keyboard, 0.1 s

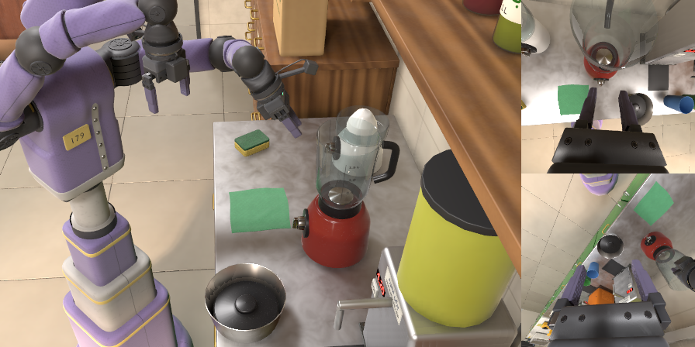R -168 560 851, 0 100 0, 65 0 76, 68. L 77 689 934, 56 82 -10, -4 -9 -100, 32. Camera 1921, 0 66 75, 100 0 0

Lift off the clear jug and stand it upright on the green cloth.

L> d19 r3 w11 q4 j1
